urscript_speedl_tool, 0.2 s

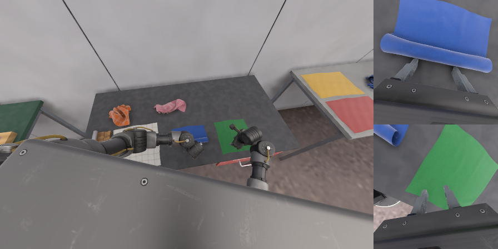R 302 750 308, -5 97 26, 58 -19 80, 40. L 29 807 294, -6 91 42, 99 0 15, 85. Base. Head 12 60. Camera 1623, 0 87 50, 100 0 0

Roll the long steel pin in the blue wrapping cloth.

speedl(in_tool([0.000, 0.000, 0.000, 0.00, 0.00, 0.00]), a=5) # right
rq_move(162) # right
speedl(in_tool([0.034, 0.000, 0.012, 0.00, 0.00, 0.00]), a=5) # left
rq_move(57) # left
set_base([0.000, 0.000, 0.00])
set_head([0.00, 0.00])
